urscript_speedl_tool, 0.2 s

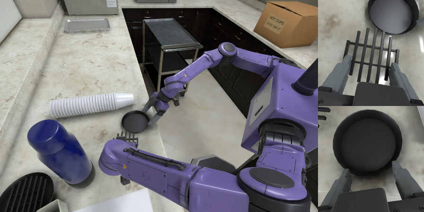R -13 612 484, -52 82 -24, -41 0 91, 77. L -98 577 298, -5 82 57, 100 0 9, 72. Camera 636, 5 74 67, 100 -7 0

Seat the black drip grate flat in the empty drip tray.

speedl(in_tool([0.000, 0.000, 0.000, 0.00, 0.00, 0.00]), a=5) # right
rq_move(46) # right
speedl(in_tool([0.004, 0.003, 0.004, 0.00, 0.00, 0.00]), a=5) # left
rq_move(87) # left
